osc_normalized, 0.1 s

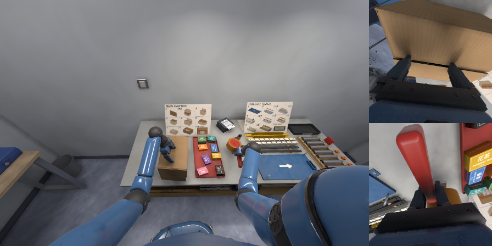R 511 -498 92, 35 -4 -94, 36 93 9, 26. L 531 -7 209, -8 -34 -94, 97 -23 0, 94. Base. Camera 102 -14 932, 69 -12 -71, -17 -99 0

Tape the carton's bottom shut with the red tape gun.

[0.062, 0.147, 0.070, 0.077, 0.033, -0.049, 1.00, -0.001, -0.004, 0.000, 0.000, 0.000, 0.000, -0.99, 0.000, 0.000, 0.000]
